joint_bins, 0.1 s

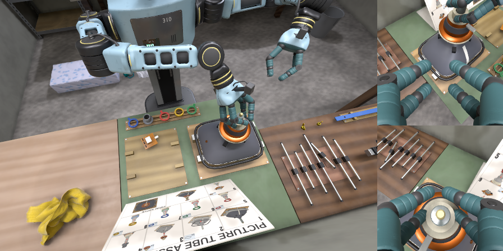R joints 108 -3 -93 72 -107 61 -36, 574 171 248, 62 35 -71, 50 -87 0, 8, tips 19 -14 128, 19 10 127, -19 25 131, -19 -25 131. L joints 87 94 -61 113 -63 71 -112, 463 331 284, 52 -49 -70, -69 -73 0, 22, tips 19 19 131, 19 -19 131, -19 -19 131, -19 19 131. Torso joints 565. Base. Camera 769 -53 723, -42 11 -90, 27 96 -2

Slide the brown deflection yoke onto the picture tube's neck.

126 128 126 129 126 126 130 17 128 128 128 128 128 128 128 128 128 128 128 128 128 128 128 128 128 128 128 49 128 128 128 128 128 128 128 128 128 128 128 128 128 128 128 128
